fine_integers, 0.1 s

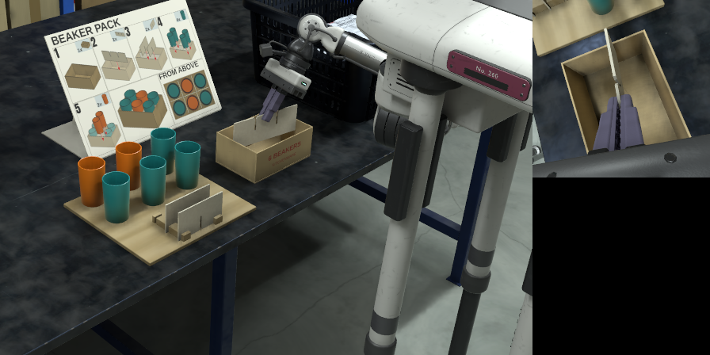R 680 -81 898, 6 53 -84, 99 -11 1, 2. Camera -577 1232 1842, 59 -62 -52, -70 -71 6
68024,-8066,89765,-20177,-18069,-5901,216

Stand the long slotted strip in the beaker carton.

68045,-8139,87565,-18724,-19285,-5483,297
